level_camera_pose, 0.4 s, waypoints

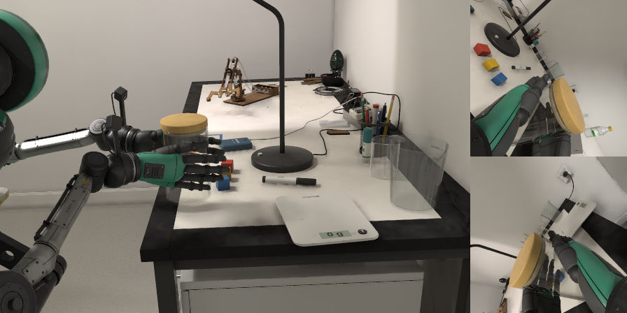R -122 352 1012, 31 -1 95, 92 25 -30, 28, tips 56 104 74, 27 141 100, 5 153 102, -17 145 98, -40 126 81. L -115 347 983, 59 -1 -80, -78 -24 -58, 29, tips 58 -103 74, 27 -143 97, 4 -151 105, -18 -145 97, -40 -123 83. Camera 503, -1 35 94, 100 4 0
R469588503531499595592525470028t500500500i500500500m500500500r500500500l500500500 L471587496559499420422476442029t500500500i500500500m500500500r500500500l500500500

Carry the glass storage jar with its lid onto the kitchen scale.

R480584502529500596593524471033t500496505i500503497r500499500l501496505 L483583492559500419421476443030t497501503m500497495r500501500l501502504
